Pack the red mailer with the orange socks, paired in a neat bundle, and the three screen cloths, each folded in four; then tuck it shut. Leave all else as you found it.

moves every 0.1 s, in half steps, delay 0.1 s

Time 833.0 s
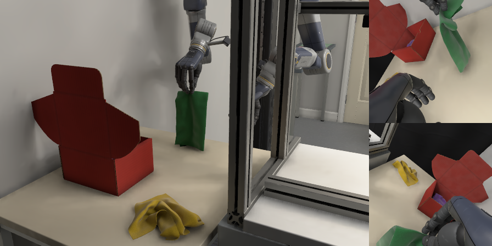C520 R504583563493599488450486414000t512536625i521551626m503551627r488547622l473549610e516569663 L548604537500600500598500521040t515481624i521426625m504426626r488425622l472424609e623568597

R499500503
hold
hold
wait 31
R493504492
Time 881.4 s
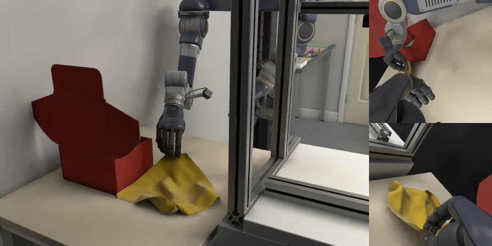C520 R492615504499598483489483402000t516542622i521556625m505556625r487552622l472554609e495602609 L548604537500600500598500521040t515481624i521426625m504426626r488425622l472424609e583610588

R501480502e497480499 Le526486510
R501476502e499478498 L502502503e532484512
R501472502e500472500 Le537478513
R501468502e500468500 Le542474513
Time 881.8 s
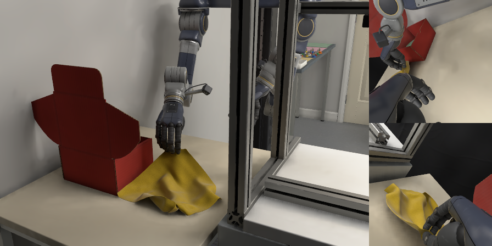C520 R492611504499598483489483402000t516542622i521556625m505556625r487552622l472554609e495598609 L548604537500600500598500521040t515481624i521426625m504426626r488425622l472424609e588607591

R501466502e500464500 L501500502500500500500e548468512
R501462502e500462500 Le553464512
R501460502e500460500 Le554460511
R499458503e500460500 L499500503e552458510
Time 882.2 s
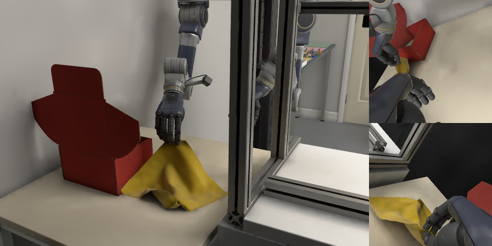C520 R492604504499598483489483402000t516542622i521556625m505556625r487552622l472554609e495591609 L548604537500600500598500521040t515481624i521426625m504426626r488425622l472424609e598601594

R499456503e499458498 Le549456509
R501456502e499458498 Le546454508
R501456502e499458498 Le541452507
R501456502e499458498 Le538452506
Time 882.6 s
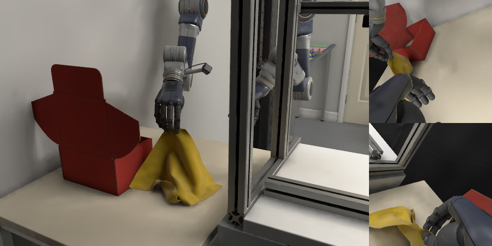C520 R492595504499598483489483402000t516542622i521556625m505556625r487552622l472554609e495582609 L547604537500600500598500521040t515481624i521426625m504426626r488425622l472424609e609591596

R501456502e499458498 Le533452506
R499458503e500458500 Le530452504
R499460503e500460500 L501498502e525452504
R501464502e499460503 Le523454503
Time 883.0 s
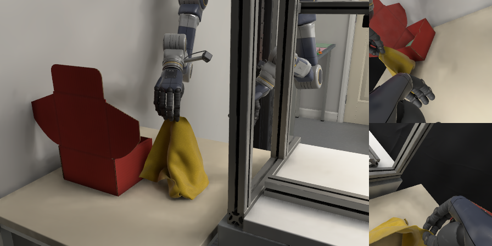C520 R492585504498598483489483402000t516542622i521556625m505556625r487552622l472554609e495573608 L547604537500600500598500521040t515481624i521426625m504426626r488425622l472424609e617580597

R501468502e498466501 Le517460502
R499472503e500472500 Le513468502
R499476503e500478500 Le507476501
R501480502e500482500 Le505480502
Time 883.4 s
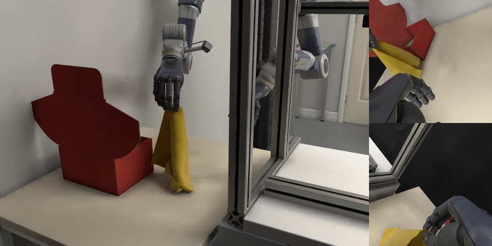C520 R492578504499598483489483402000t516542622i521556625m505556625r487552622l472554609e495565609 L547604537500600500598500521040t515481624i521426625m504426626r488425622l472424609e621572598

R501486502e500486500
R501490502 L501496502
hold
R499496503
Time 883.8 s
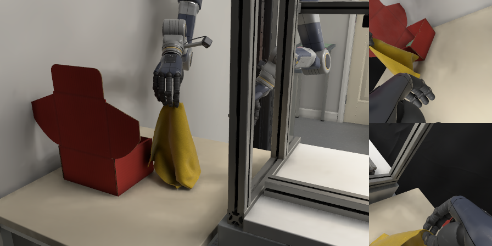C520 R492576503499598483489483402000t516542622i521556625m505556625r487552622l472554609e495562609 L548604537500600500598500521040t515481624i521426625m504426626r488425622l472424609e622568598

hold
hold
hold
hold
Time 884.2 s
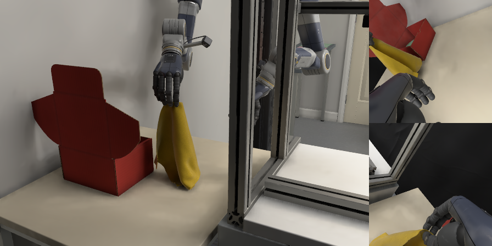C520 R492575503499598483489483402000t516542622i521556625m505556625r487552622l472554609e495562609 L548604537500600500598500521040t515481624i521426625m504426626r488425622l472424609e622568598

hold
hold
hold
hold
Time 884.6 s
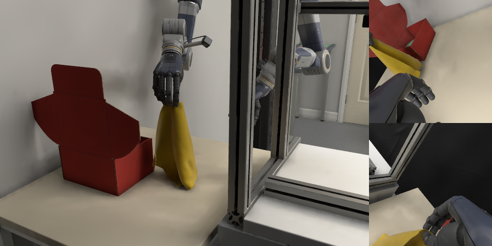C520 R492575504499598483489483402000t516542622i521556625m505556625r487552622l472554609e495562609 L548604537500600500598500521040t515481624i521426625m504426626r488425622l472424609e622568598

hold
hold
hold
hold
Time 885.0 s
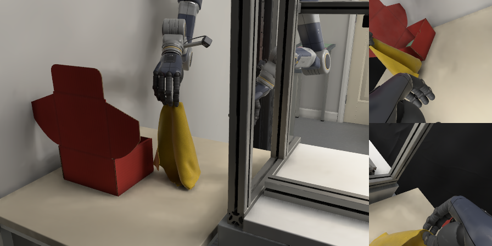C520 R492575504499598483489483402000t516542622i521556625m505556625r487552622l472554609e495562609 L548604537500600500598500521040t515481624i521426625m504426626r488425622l472424609e622568598

hold
hold
hold
hold
